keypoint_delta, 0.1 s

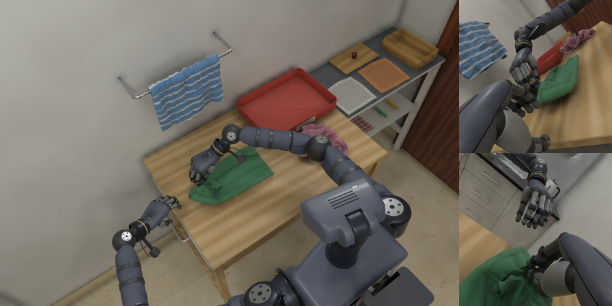R -204 1195 729, -27 95 -17, -80 -32 -50, 0, tips 17 46 122, 23 59 127, 4 55 125, -13 49 122, -27 51 109. L -297 1196 599, 29 86 42, -51 51 -70, 45, tips 15 -17 124, 21 -77 125, 4 -78 125, -13 -77 122, -28 -80 110. Base. Camera 2099, -7 81 58, 100 8 0

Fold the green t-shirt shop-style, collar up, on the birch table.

R504500503494499496494498497t504533479i497472487m501488494r500500500l500501500 L508507498511493517500490509t500495500i500503500m499501500r500500500l500501500 B500500500
